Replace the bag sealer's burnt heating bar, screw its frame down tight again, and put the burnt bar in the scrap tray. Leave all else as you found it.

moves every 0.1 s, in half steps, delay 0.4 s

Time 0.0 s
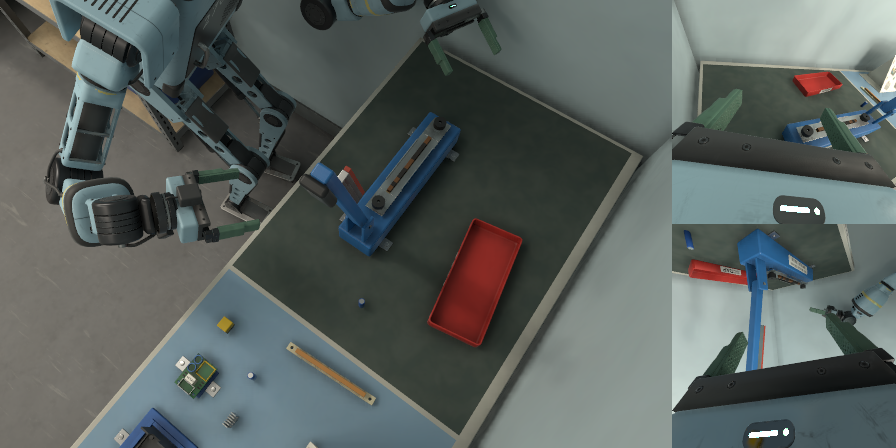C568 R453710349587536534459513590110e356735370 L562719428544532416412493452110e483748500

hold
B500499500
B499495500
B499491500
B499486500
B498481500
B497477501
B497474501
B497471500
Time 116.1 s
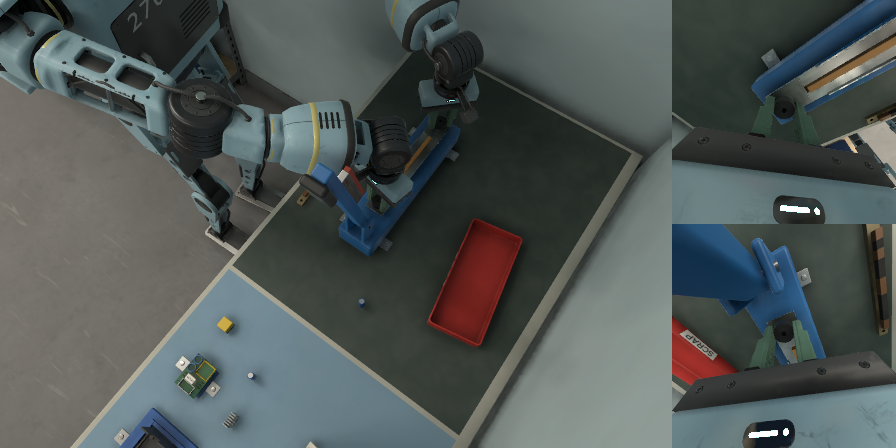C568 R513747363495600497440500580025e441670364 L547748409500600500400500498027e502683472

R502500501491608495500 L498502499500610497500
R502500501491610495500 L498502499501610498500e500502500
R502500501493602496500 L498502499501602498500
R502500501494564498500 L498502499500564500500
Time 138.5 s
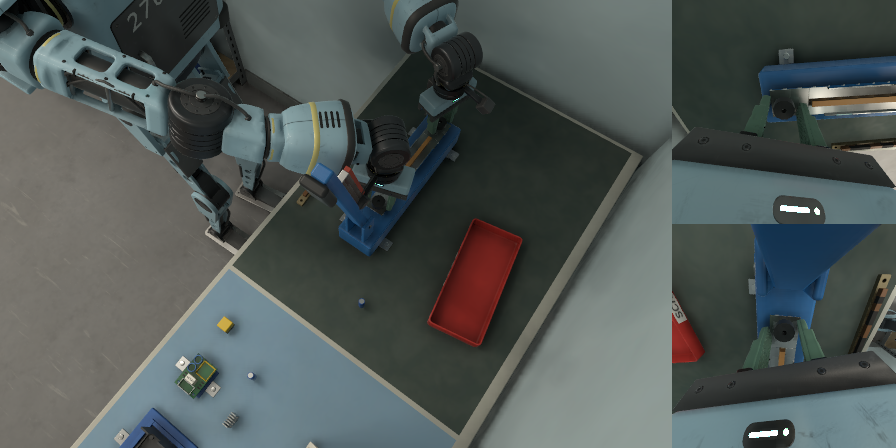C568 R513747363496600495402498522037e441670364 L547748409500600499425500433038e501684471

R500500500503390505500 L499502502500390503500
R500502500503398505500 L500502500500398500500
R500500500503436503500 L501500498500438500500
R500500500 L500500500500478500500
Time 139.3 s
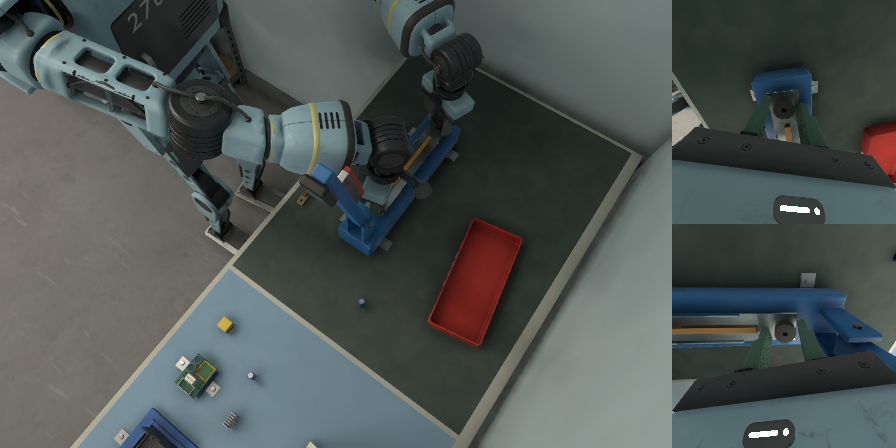C568 R513747363497600496464495407037e441670363 L546748409500600500555500417038e499687470

R500500500498552496500 L500500500500552500500
R502500501497590495500 L500500500500590500500
R502500501497606495500 L500500500501606498500
R502500501497608495500 L501500498501610498500e503496500
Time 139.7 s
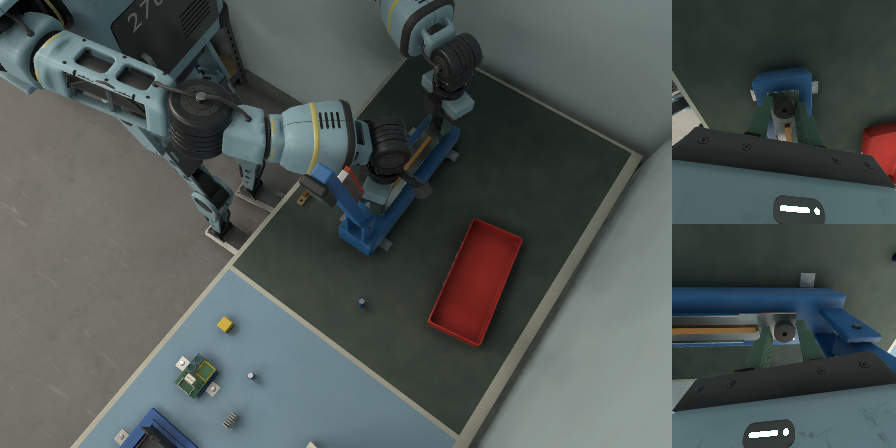C568 R513747363496600495459494409027e441670363 L546748409500600500551500414027e500687470

R502500501497610495500 L501500498501610498500
R502500501497610495500 L501500498501610498500
R502502501497610495500 L501500498501610498500
R502502501495610493500 L501500498501610498500
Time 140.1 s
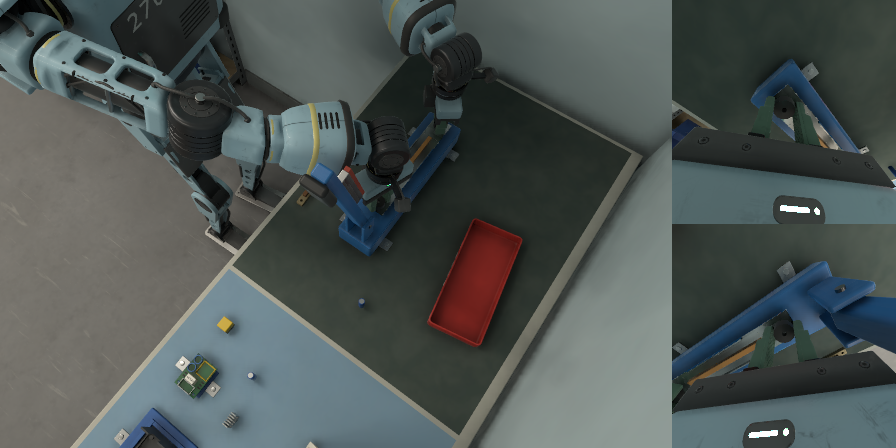C568 R513747363497600496413495451027e440670363 L546748409500600500490500401027e500686471

R502502501495610493500 L501500498501610498500
R502500501496610492500 L500500497500610497500
R502500501496610492500 L500500497500610497500
R502500501495610493500 L500500497500610497500
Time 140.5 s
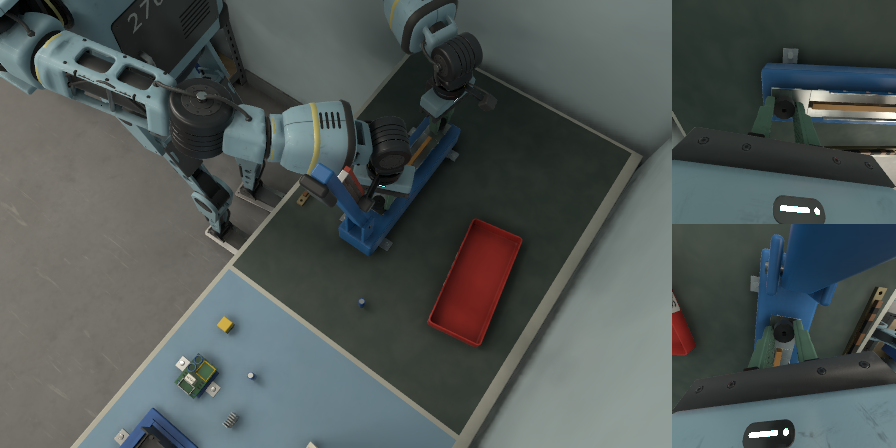C568 R513747363495600496405497531026e441671364 L546748409500600500420500440027e501684471

R502500501495612493500 L500500497500610497500
R500500500495612493500 L500500497500610497500
R499502502494612495500 L500500497500610497500e500500500
R499502502494612495500 L497500497500610497500
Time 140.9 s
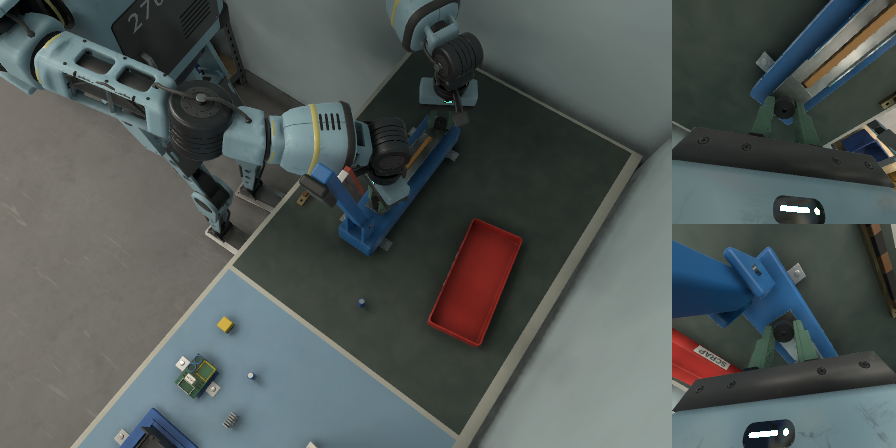C568 R513747363496600497457501590027e441671363 L547749409499600500402499518027e503682472

R500502500494614495500e502492501 L497500497498612499500
R502502501494606495500 L497500497498604499500
R500502503494568498500 L498500499500566500500
hold
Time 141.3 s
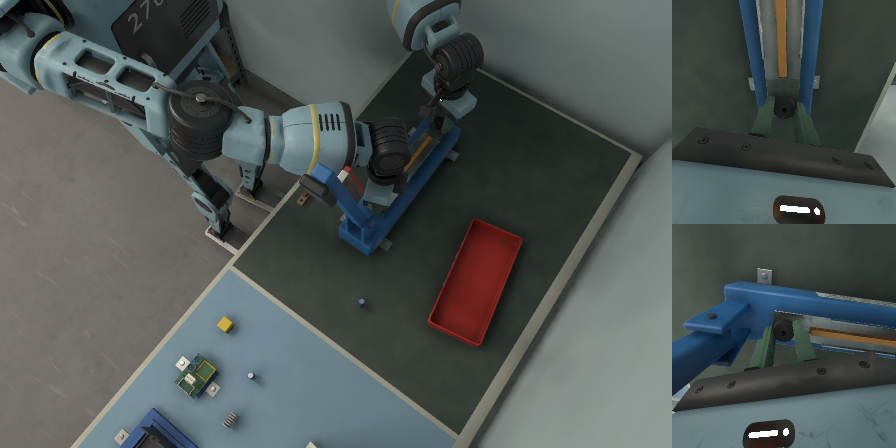C568 R513747363496600497537504593026e441671363 L547749409500600500446500584027e503681471

R502500501497506500500 L501500498500504500500
hold
hold
R502500501499494502512
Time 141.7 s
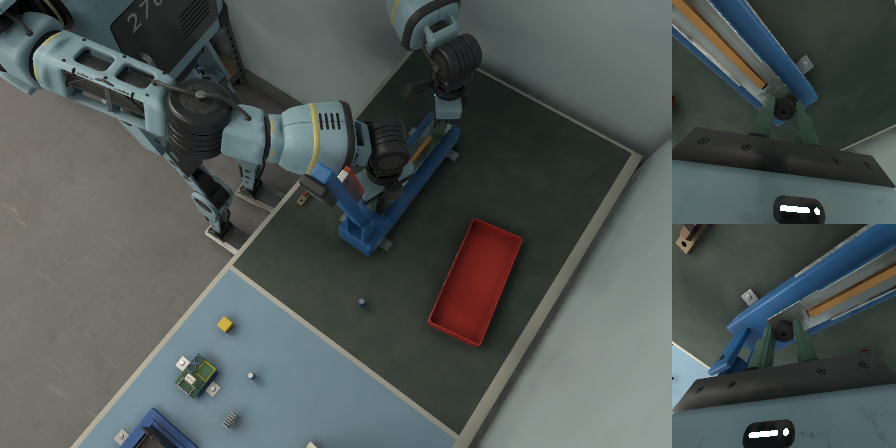C568 R513747363497600496583505555026e441670363 L546749409500600500503500600026e503680472

R502500501499482502500
R500502500500446503500
R498502499503412505500
R498502499503396505500
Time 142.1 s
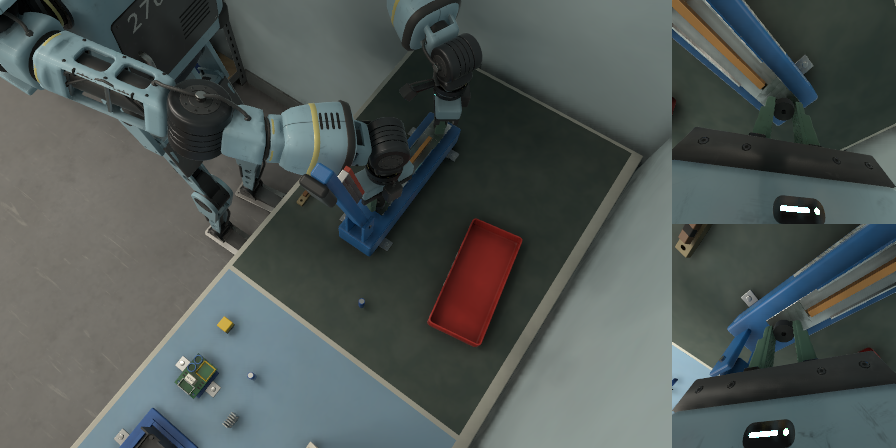C568 R513747363497600496583505555032e441669363 L546749409500600500504500600025e503680472

R500500500503392505500
R501500498503392505500
R500502500503400505500
R500502500502438504500
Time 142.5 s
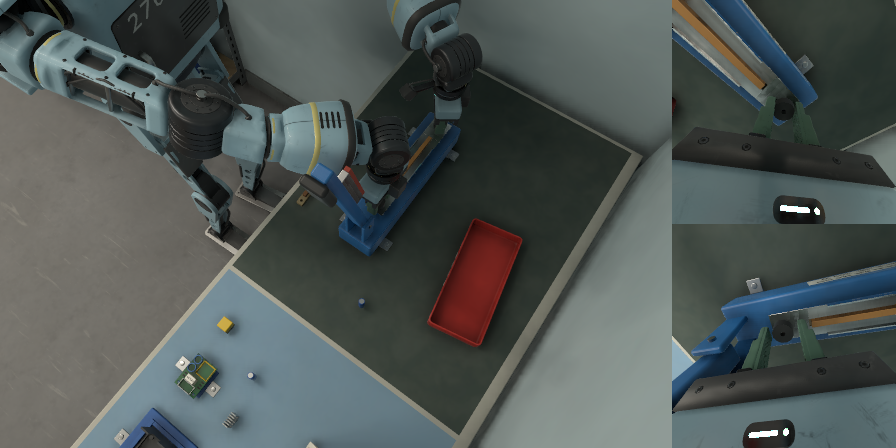C568 R513747363496600496549505587037e441670363 L546749409500600500504500600025e503680472

R500500500502478501500
R500500500
R500500497500500500500
hold
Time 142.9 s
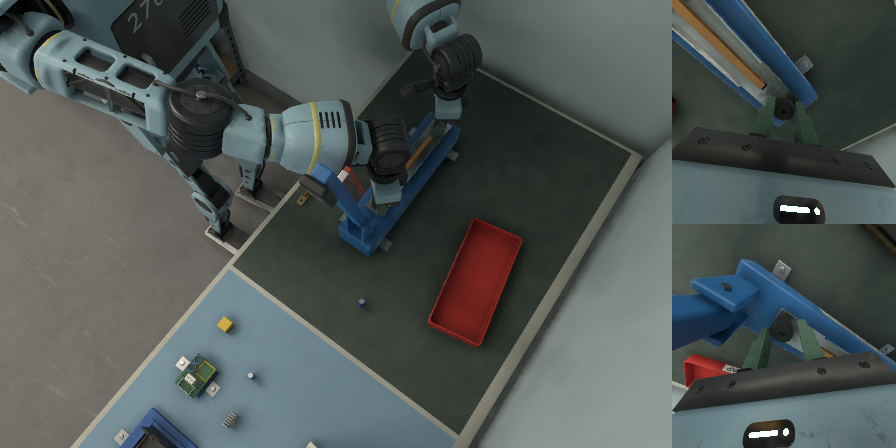C568 R513747363496600496474503597037e441670363 L546749409500600500504500600025e503680472

R500500500500500500462
R502502501500506500500
R500502500500516500500
R500502500498554496500
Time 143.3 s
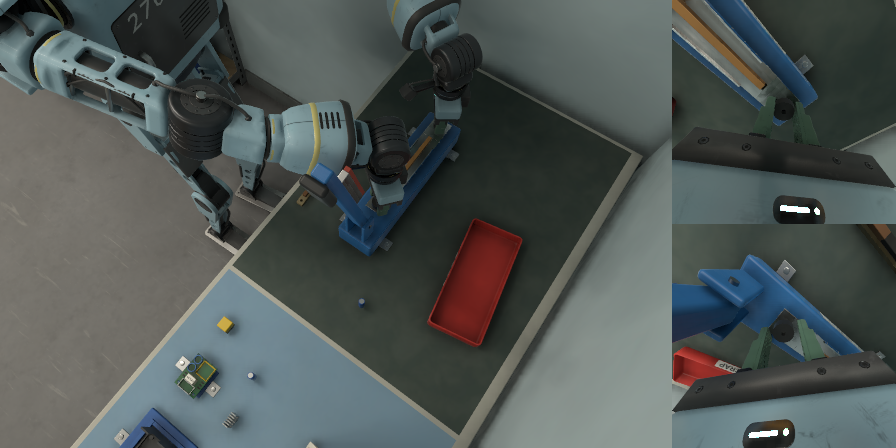C568 R513747363496600496473503596037e441670363 L546749409500600500504500600025e503680472

R500502500497592495500
R502502501497608495500
R502502501494604495500
R502502501494566498500
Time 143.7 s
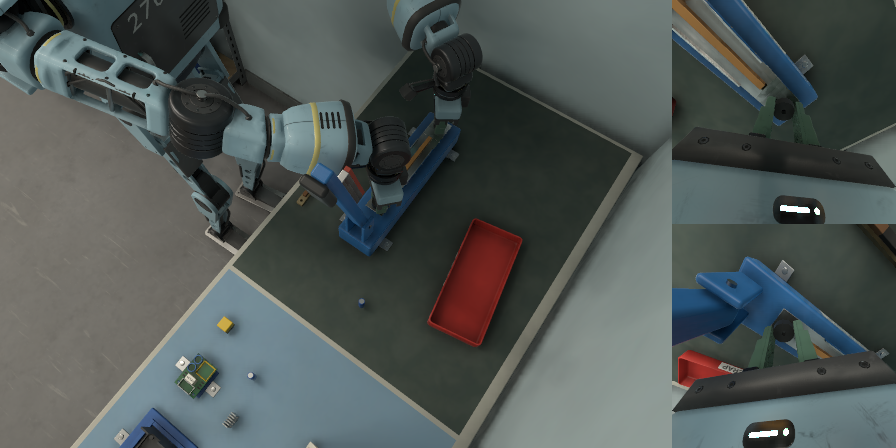C568 R513747363496600496482503598027e441670364 L546749409500600500504500600025e503680471

R502502501496526499500
hold
hold
R502502501498504499513 L501498498498498499515
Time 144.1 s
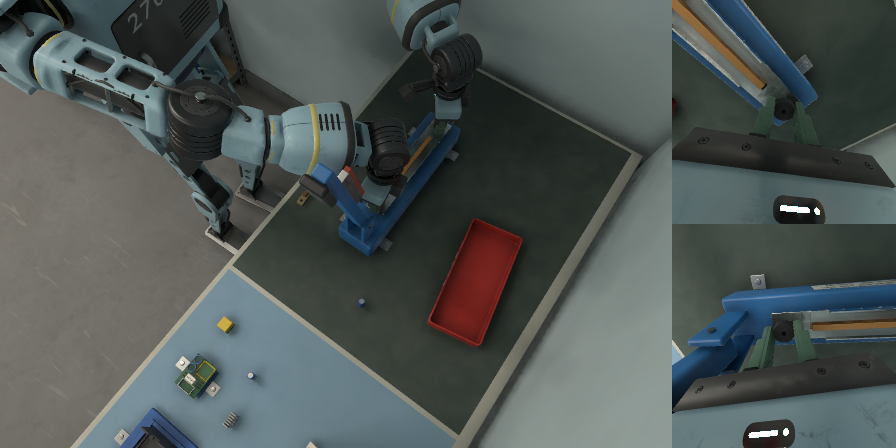C568 R512747363496600497551505586027e441670363 L546749409500600500504500600025e503680472

hold
hold
R500500500499500502500 L502502501
R500498500 L502500501
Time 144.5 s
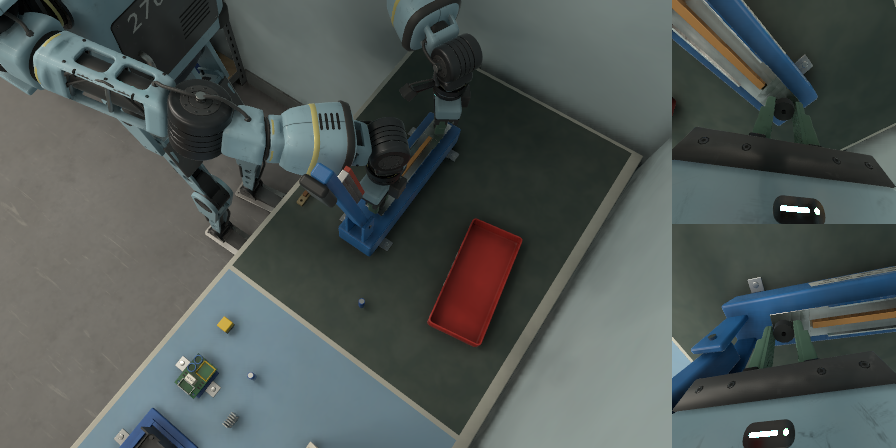C568 R513747363497600496555505583027e441670363 L546749409500600500504500600026e503680471

R500490500 L500488500
R500480500 L494474501
R495474506 L479474503499492507500
R487476518 L461484504500484516500
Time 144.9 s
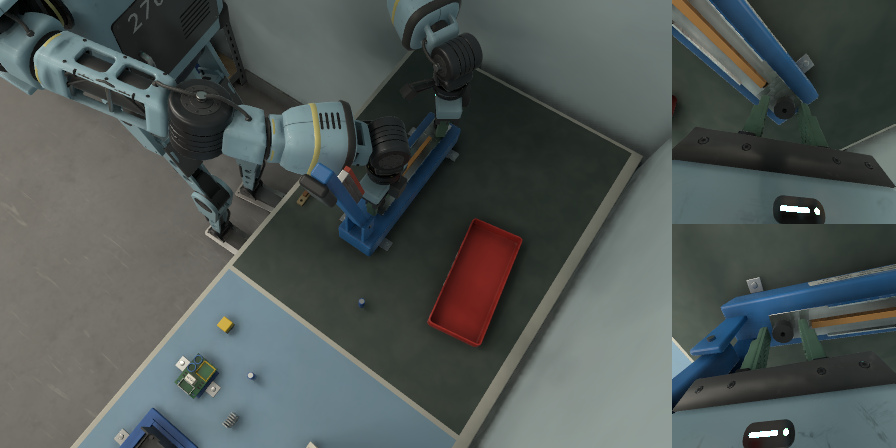C568 R513748363496600496556505583040e441670363 L547748409500600500503500600040e504680472

R473490535498500499500 L445498503499476520500
R459506549498500496500 L435508500499472523500
R452504538495502491500 L434512497498472524500
R451494519490504484500 L440510491495474522500
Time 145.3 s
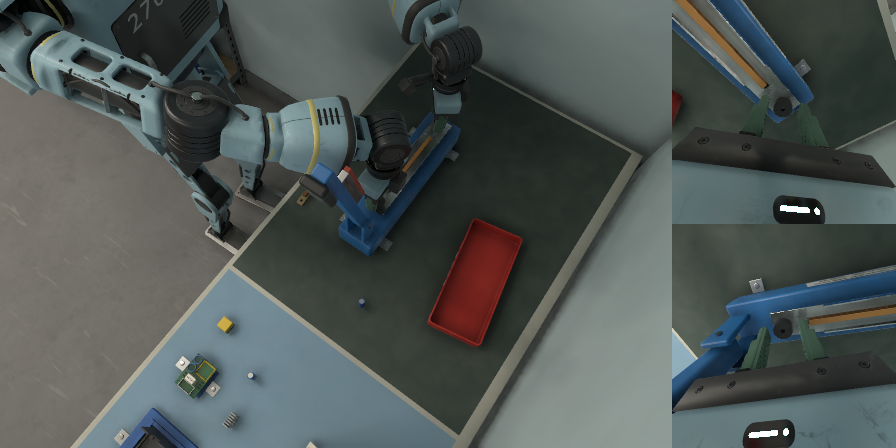C568 R512743365496600496556506583040e440667361 L544744409497600499499500600040e505679474

R453484503488504480500 L439512486493474520500
R455482491487502478500 L436514480494472523500
R459480484485504477500 L436514477492470525500
R461478481485504477500e467462462 L434514476489470522500
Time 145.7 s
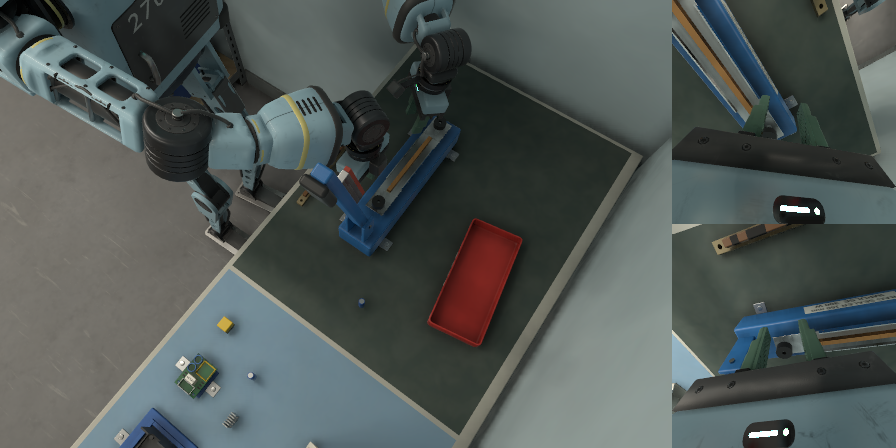C568 R503743372502600492557505582040e436663350 L530745409481598496479500598040e505683479

R460476479485504477500 L436514477488472521500e479544525
R460476479484504476500 L436512477488472521500e477546525
R460478479484504476500 L437512476488470521500
R460476479484504476500 L437512476486470520500
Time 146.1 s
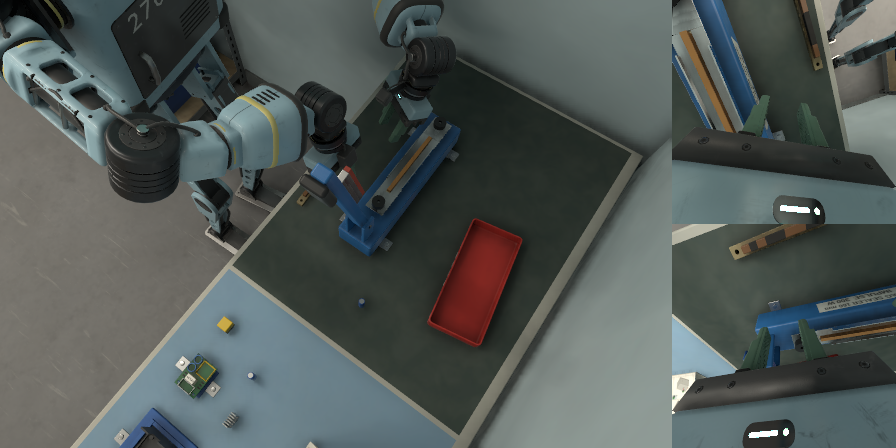C568 R493739370518596481561504580040e428656338 L516748405467593485458500591040e503690482

R460474479482504477500 L438512474485472518500
R460476479484504479500 L438512474482472519500
R463478482484504479500 L441512477483470517500
R464478483484504482500e488494490 L444512477483472514500
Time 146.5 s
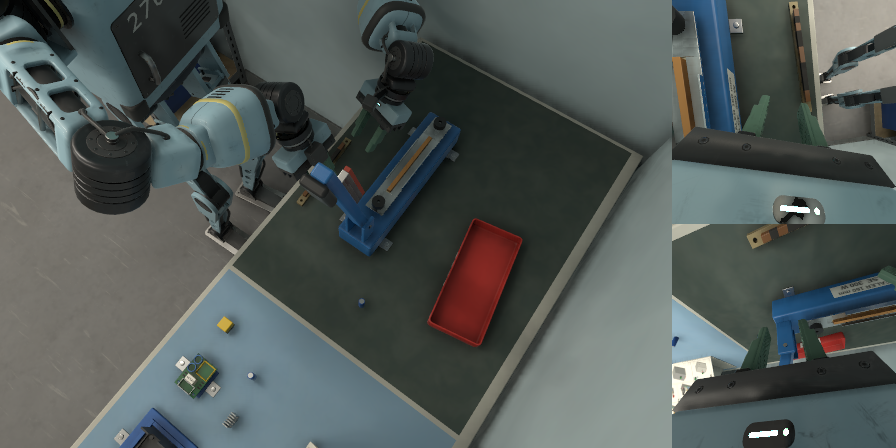C568 R485734365535589469563502577040e421650331 L502751399458585468439500579040e498699488

R473484488489504485500e492494494 L456508481485478511500
R484490492492502491500 L471506488489486507500
R494494495495502496500 L485502493493492505500
R497500497
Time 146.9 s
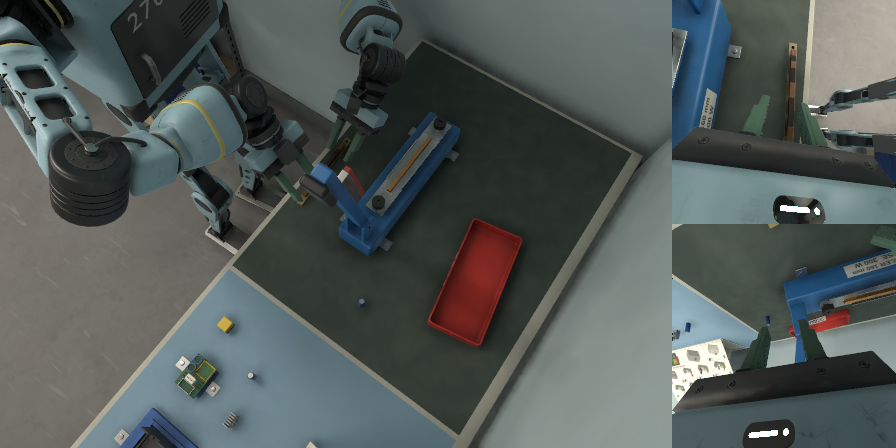C568 R476728361548577458565500576040e415648327 L489753394457574449423500564040e491709495

hold
hold
L499510502500502500496
L499522502
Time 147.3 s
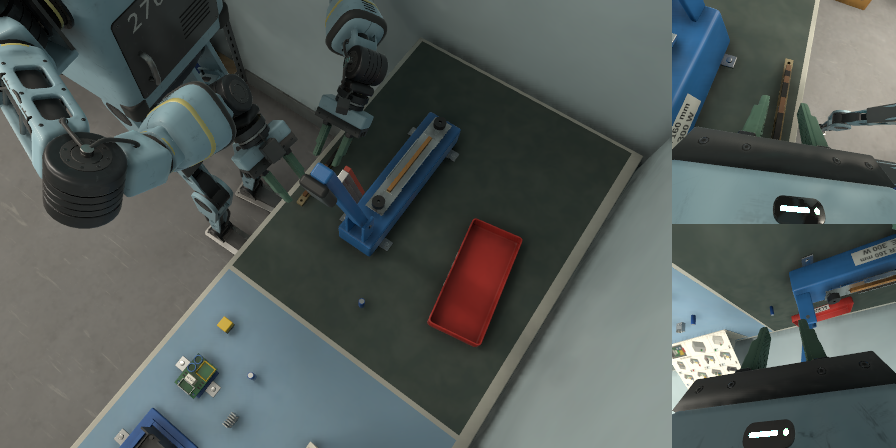C568 R473726359552572454567500574040e413647325 L483754392459568439417500556040e486714500

L498536499501500498500
L497542495
L494536492
L495524493
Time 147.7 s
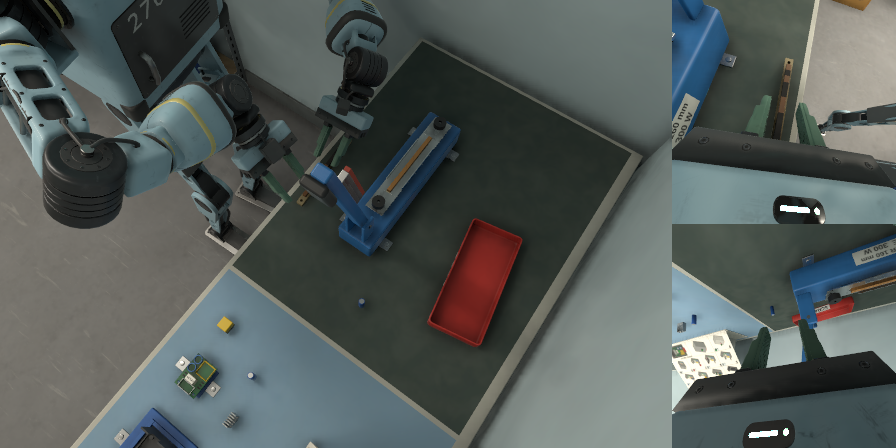C568 R473726359552572454567500574040e413648325 L483755392459568440417500556036e486714499

L498510496
hold
hold
L501502498500500500464
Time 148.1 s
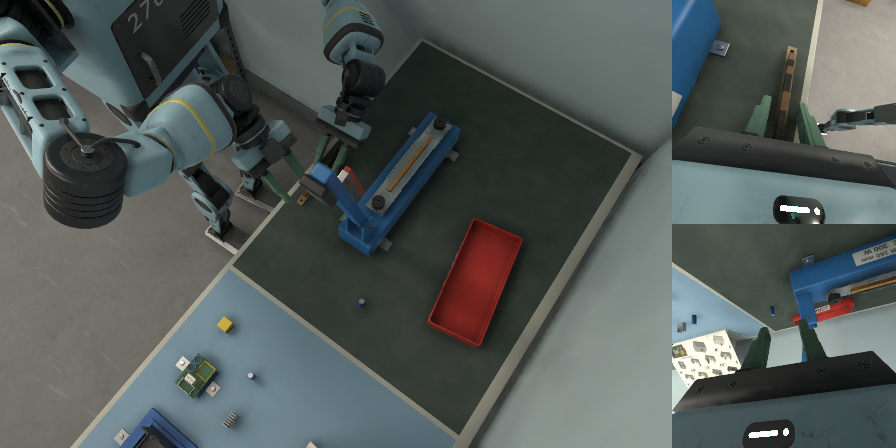C568 R473726359552572454567500574040e413648325 L482763390459569440417500556036e484716498

hold
L501502498498500499500
hold
hold
hold
